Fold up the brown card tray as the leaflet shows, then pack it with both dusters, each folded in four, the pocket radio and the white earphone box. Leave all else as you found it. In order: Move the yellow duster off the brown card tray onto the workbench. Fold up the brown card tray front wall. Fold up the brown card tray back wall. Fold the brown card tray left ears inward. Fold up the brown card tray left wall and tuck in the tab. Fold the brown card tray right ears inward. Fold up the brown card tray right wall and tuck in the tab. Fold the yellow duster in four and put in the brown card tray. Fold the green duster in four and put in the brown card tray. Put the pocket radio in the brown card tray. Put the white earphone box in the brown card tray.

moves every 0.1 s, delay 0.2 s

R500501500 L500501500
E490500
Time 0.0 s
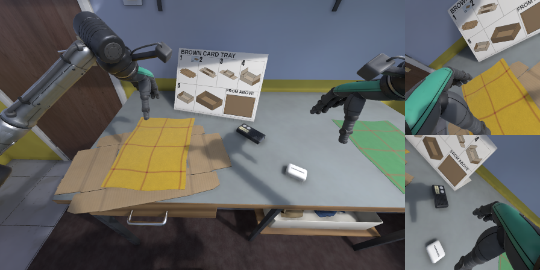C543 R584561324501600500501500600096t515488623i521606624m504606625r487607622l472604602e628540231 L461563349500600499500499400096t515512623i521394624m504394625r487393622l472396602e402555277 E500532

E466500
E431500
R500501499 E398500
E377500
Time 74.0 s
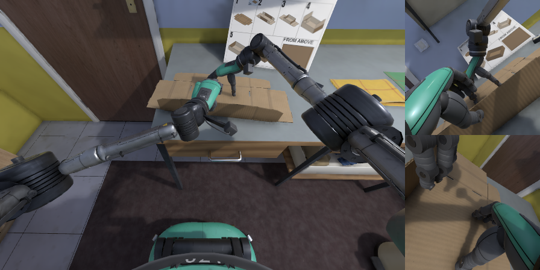C555 R524607379499600500407499536095t515491624i521601626m504603625r487603621l472600605e564553293 L512590349522579557472561426038t515481625i521429625m504429626r487428622l473426610e415577274 E500544

Rm500498500 L502502512
Rt500506501 L502503512t500490499
Rt500505501m500498501 L501504510
Lt500491498
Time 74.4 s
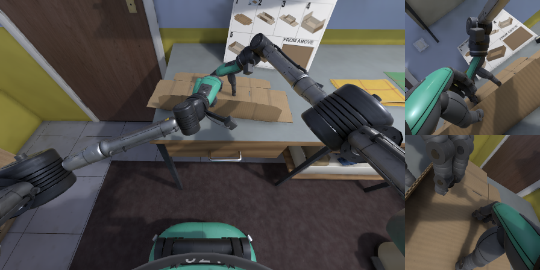C555 R524607379499600500407499536095t514492624i521601626m503603625r487603621l472600605e564553293 L513590353522579557472561426036t515479625i521429625m504429626r487428622l473426610e417576275 E500544

Rt500505501m501497501 L500503503
hold
R500502501 L500502501500500500500
Rt500505501 Lt500495499
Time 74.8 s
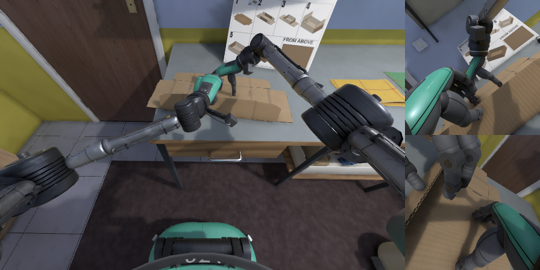C555 R524607379499600500407499536095t515491623i521601626m503603625r487603621l472600605e564553293 L513590355522579557472561426032t515476624i521429625m504429626r487428622l473426610e417576275 E500544

R500503501500500500500
R500503500m500501500 Lt500499500
hold
Rt501502501 Lt500500501
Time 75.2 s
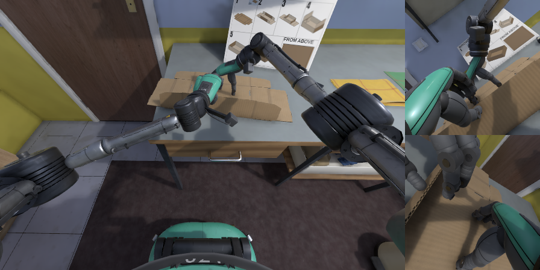C555 R524606379499600500407499536091t514494624i521601626m504601626r487603621l472600605e564553293 L513590354522579557472561426030t515474623i521429625m504429626r487428622l473426610e417576275 E500544

Lt500501501
Rt502501500 Lt500502501
R500504500t502500499i500503499m500503499r500502500l500503498
R500505500t503500499 Lt500502500
R500506500t503498500i500505499m500504500r500503500l500504498 Lt500502500
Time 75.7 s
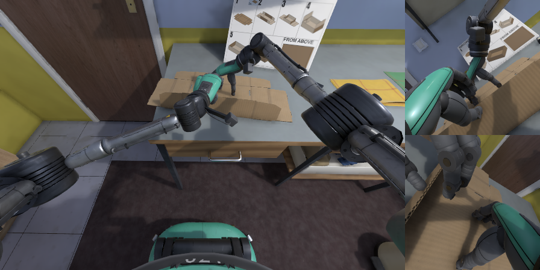C555 R524607379499600500407499536091t514494624i521601626m504602626r487603621l472600605e564553293 L513590354522579557472561426031t515475624i521429625m504429626r487428622l473426610e417576275 E500544

R500507500t503499500l499504498 Lt500502500
R500508500t503500500i500502499m500501500r501500500l499503498 L501503503t500502500
R501509500t504499500i500502500m500501500r500501500l499502499 L501503506t500502500
Rt504500500r500501500l500501499 L502504508
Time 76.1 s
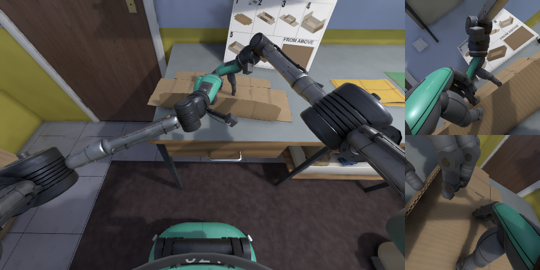C555 R523607380499600500407499536096t514493623i521605624m504605625r487606621l472603603e563553293 L513590354522579557472561426034t515477624i521429625m504429626r487428622l473426610e417576275 E500544

Rt504500500 L502505511
Rm500502500 L503506512
Rt505500500 L503507512t500499500
L503508512
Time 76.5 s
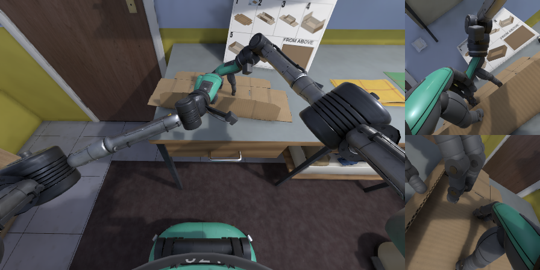C555 R523607380499600500407499535096t514492623i521604625m504605625r487607621l472604602e563552294 L514591357522579557472561426036t515480624i521429625m504429626r487428622l473426610e419576276 E500544

Rm499502500 L502509512t500497500
L502510511
L502510509t500496500
Rt506500500m499502500 L501509508
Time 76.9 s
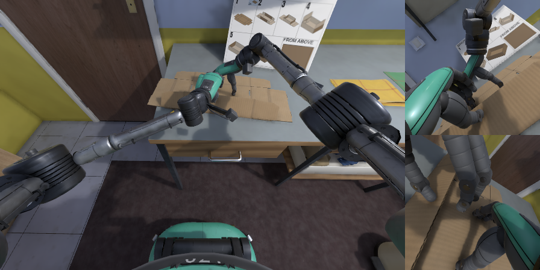C555 R523607380499600500406499535096t515492623i521604625m504606625r487607621l472604602e563552294 L514593361521579557472561426037t515481625i521429625m504429626r487428622l473426610e421576277 E500544

Rm500502500 L500509508t501495500
L500509508t502494500
hold
Rt505500501 Lt502493499
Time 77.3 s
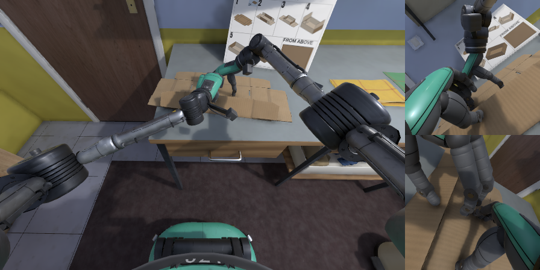C555 R523607380499600500407499536096t516491622i521604625m503607625r487607621l472604602e563553294 L515594363522579557472561426038t514481625i521429625m504429626r487428622l473426610e422576278 E500544

Lt502492499
Rm501500501
Lt502491499
Rt504501500
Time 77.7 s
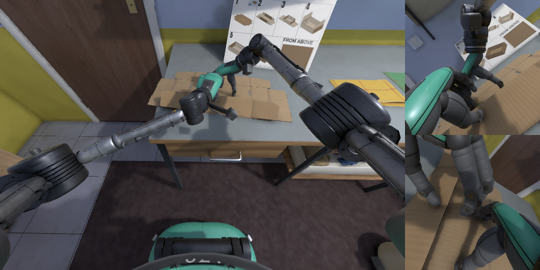C555 R523607380500600500407499535096t516491623i521604625m503608625r487607621l472604602e563553294 L515594363521580557472560426037t514481624i521429625m504429626r487428622l473426610e422576278 E500544

Rm501499500 Lt502490499
Rt503501500
Rm501498500 Lt503489499
Rt502502501
hold
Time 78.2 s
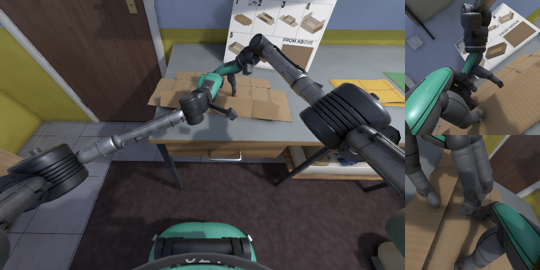C555 R523607380499600500407499536096t517491623i521604625m504608625r487607621l472604602e563553294 L515594363521580557471560426037t514480624i521429625m504429626r487428622l473426610e422576278 E500544

Rm501498500
hold
Rt501502500m500498500
Lt502495500
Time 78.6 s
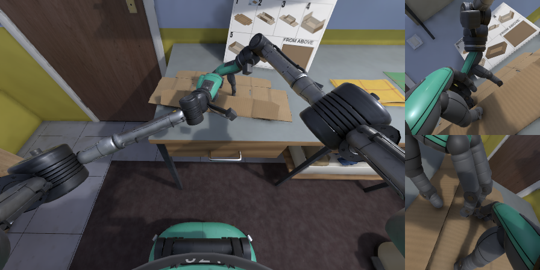C555 R523607380499600500407499536096t517490623i521604625m504607625r487607621l472604602e563553294 L515595363521579557472561426032t515476624i521429625m504429626r487428622l473426610e422576278 E500544

Rt501502500
Rm500497501
Rt500502500 Lt502496499
hold
Lt502497499
hold
Lt502497500
hold
Rt499502500 Lt502498500
Rm500496501
hold
Lt502499500
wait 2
Rt498502501
Lt502499501
Rm499496502 Lt502500501
hold
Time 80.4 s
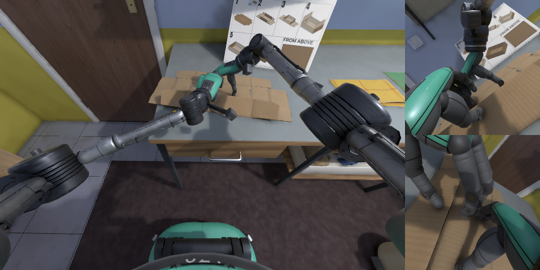C555 R523607380499600500407499536096t516489622i521604625m504606625r487607621l472604602e563553294 L515595363521579557472561426033t515477624i521429625m504429626r487428622l473426610e422576278 E500544

Rt498503500
Lt501500500
Rm500497500
Lt501501500
Rm500496500
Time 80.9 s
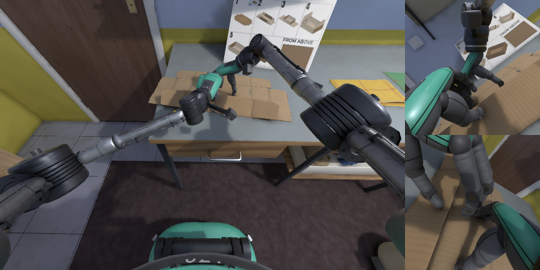C555 R523607380499600500407499536096t516490622i521604625m504607626r487607621l472604602e564553294 L515595363521579557472561426034t515477624i521429625m504429626r487428622l473426610e422576278 E500544

L501505503
L501504501
L500501498
L499499495
Rt497503501 L499496492t502502501
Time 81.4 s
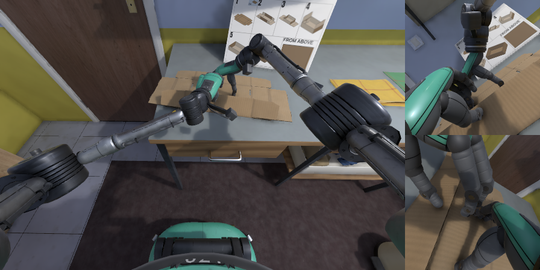C555 R523607380499600500407499536096t516490622i521604625m504606625r487607621l472604602e563553293 L514594362521579557472561426033t515477624i521429625m504429626r487428622l473426610e421576277 E500544

L499495490t501503501e493497499
Rt496503500m499496501 L499496489
L498497489
L498498489t500501500
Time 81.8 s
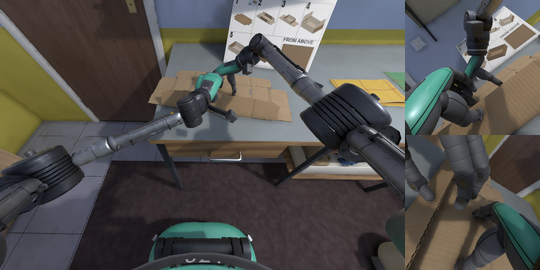C555 R523607380499600500407499536096t516489622i521604625m504606625r487607621l472604602e563553293 L514591358522579558472561426035t516479625i521429625m504429626r487428622l473426610e419576276 E500544

L498499488t500500499
L499500488
L498501488t499499499
L498503488t499499500
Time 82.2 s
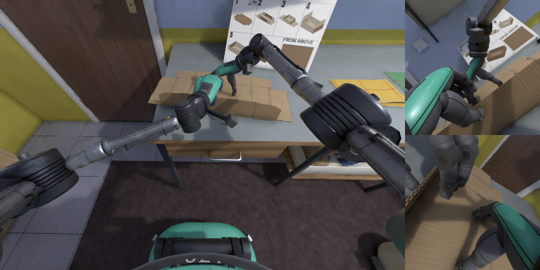C555 R523607380499600500407499536096t516490622i521604625m504606625r487607621l472604602e563553293 L513590352522579558472562426036t516480624i521429625m504429626r487428622l473426610e417577274 E500544

L498505487t499499500
Rt496503500 L498506487
L498507489e494500496
L499508490
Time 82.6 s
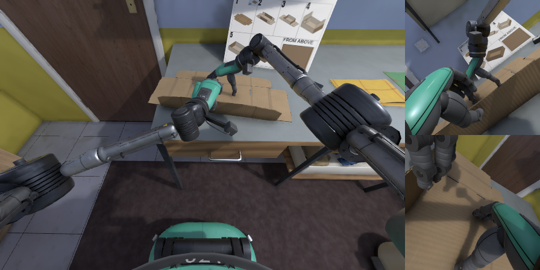C555 R523607380499600500407499536096t516490622i521604625m504606625r487607621l472604602e563553293 L512591347522579558472562426035t515479624i521429625m504429626r487428622l473426610e414578272 E500544

L499507492
Rt496503501 L499506495
Rm498496501 L500504498
hold
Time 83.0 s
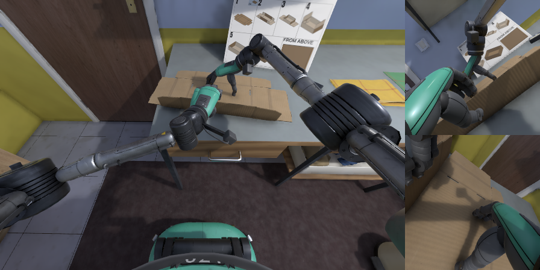C555 R523607380499600500407499536096t515490622i521604625m504606625r487607621l472604602e563553293 L511593343522579558472562426035t515479624i521429625m504429626r487428622l473426610e413579270 E500544

hold
Rm499497501
Rm499498501
hold
hold
L500503502
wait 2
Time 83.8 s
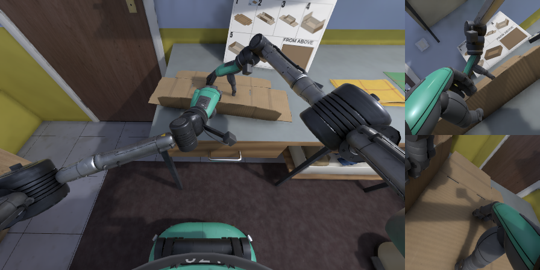C555 R523607380499600500407499536096t515490622i521604625m504606626r487607621l472604602e563553293 L511593343522579558472561426035t515479624i521429625m504429626r487428622l473426610e413579270 E500544

hold
hold
hold
Rm499498500
hold
hold
hold
hold
Rm499499501
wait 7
Rt497503500
hold
Rm500499500
hold
hold
hold
